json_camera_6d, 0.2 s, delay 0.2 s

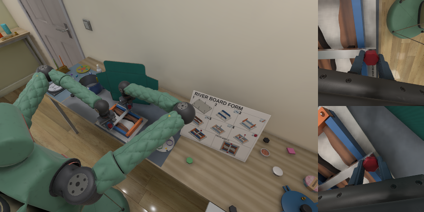R -237 5 1264, 1 66 75, 81 -45 38, 31. L -355 141 1143, 1 66 75, -75 50 -44, 31. Base. Camera 1039, -1 -66 -75
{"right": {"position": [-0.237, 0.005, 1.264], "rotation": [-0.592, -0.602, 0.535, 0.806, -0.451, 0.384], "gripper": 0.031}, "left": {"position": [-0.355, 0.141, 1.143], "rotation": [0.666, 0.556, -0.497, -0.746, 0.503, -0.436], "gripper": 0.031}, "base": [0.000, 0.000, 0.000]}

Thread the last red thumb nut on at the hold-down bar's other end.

{"right": {"position": [-0.236, 0.005, 1.263], "rotation": [-0.161, -0.740, 0.653, 0.987, -0.129, 0.098], "gripper": 0.022}, "left": {"position": [-0.354, 0.143, 1.146], "rotation": [0.284, 0.717, -0.637, -0.959, 0.217, -0.183], "gripper": 0.000}, "base": [0.000, 0.000, 0.000]}
